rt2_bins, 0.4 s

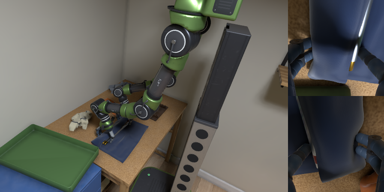R 408 -59 24, 5 -1 -100, 99 -13 5, 73, tips 0 -50 146, 12 40 147, -12 40 147. L 433 157 25, 7 -1 -100, -99 13 -7, 68, tips 0 44 145, 12 -41 147, -12 -42 146. Base. Camera -36 956 939, 25 -81 -52, -92 -37 13

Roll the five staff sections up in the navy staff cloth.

0 129 128 129 126 122 128 155 128 132 128 128 118 127 128 118 127 128 128 128 128 127 128 149 128 127 128 128 128 128 128 129 128 128 128 128
